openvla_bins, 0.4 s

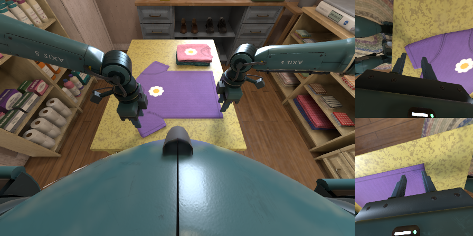R 188 -55 551, 0 55 83, 0 83 -55, 40. L -137 5 473, 0 56 83, 2 -83 56, 40. Base. Head 0 56. Camera 1281, 0 -56 -83

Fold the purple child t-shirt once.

126 136 139 128 128 128 92 130 144 152 128 128 128 92 128 128 128 128 128
